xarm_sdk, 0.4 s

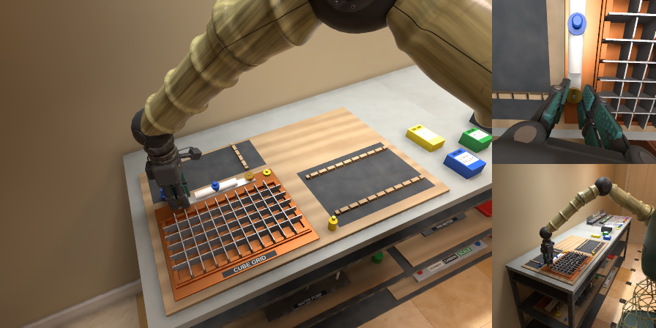R 868 25 910, 0 0 -100, -80 60 0, 25. Base. Camera 340 217 1490, 57 -47 -68, -69 -71 -9
arm.set_servo_cartesian([868.0, 24.6, 909.9, -179.9, 0.1, -126.6])
arm.set_gripper_position(188)
base.move(0.0, 0.0, 0.0)

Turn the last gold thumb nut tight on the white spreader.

arm.set_servo_cartesian([868.2, 26.5, 914.5, -180.3, 0.4, -126.2])
arm.set_gripper_position(291)
base.move(0.1, 0.0, 0.0)
